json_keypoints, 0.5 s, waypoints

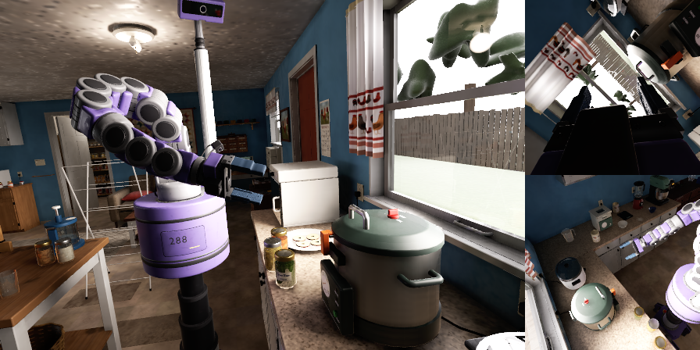R 493 194 446, 42 87 -27, -57 2 -82, 85. Base. Camera 1071 46 568, -95 26 -16, 28 96 -7
{"arm": {"points": [442.9, 89.3, 478.1, 522.8, 192.5, 488.7, 462.8, 194.5, 402.6]}, "base": [0.0, 0.0, 0.000]}

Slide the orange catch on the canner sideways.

{"arm": {"points": [420.4, 186.0, 440.9, 477.6, 303.0, 436.0, 434.7, 275.8, 347.5]}, "base": [-0.1, 0.0, 0.000]}
